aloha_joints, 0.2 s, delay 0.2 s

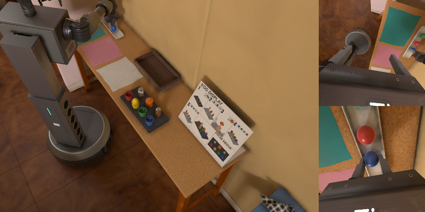R joints 82 9 -114 43 -66 12 84, 651 -208 42, 0 0 -100, 70 -72 0, 39. L joints 137 13 -118 125 -51 28 -114, 400 106 350, 0 0 -100, 72 -70 0, 110. Torso joints 813. Camera -1042 -934 1486, 57 11 -82, 21 -98 1
[2.383, 0.235, -2.060, 2.190, -0.896, 0.490, -1.984, 1.00, 1.423, 0.151, -1.982, 0.745, -1.160, 0.210, 1.467, 0.35, 0.813]

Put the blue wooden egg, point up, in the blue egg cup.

[2.379, 0.234, -2.061, 2.192, -0.895, 0.483, -1.982, 1.00, 1.487, 0.185, -1.993, 0.850, -1.179, 0.219, 1.526, 0.33, 0.815]
